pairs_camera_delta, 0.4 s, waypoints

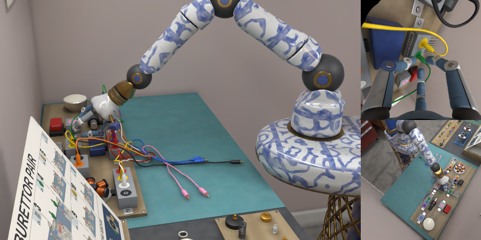R -307 31 1348, -74 63 23, -67 -67 -33, 24, tips 0 -20 147, 17 10 147, -18 10 147. Base. Camera 1476, 1 -91 -41

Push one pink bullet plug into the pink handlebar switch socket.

position x=+55 y=-41 z=-40 rotation rx=-8.7 ry=+4.5 rz=-4.4 grip=-1 thumb thumb_x=+0 thumb_y=+0 thumb_z=-1 index index_x=+0 index_y=+0 index_z=+0 middle middle_x=+1 middle_y=+0 middle_z=+0
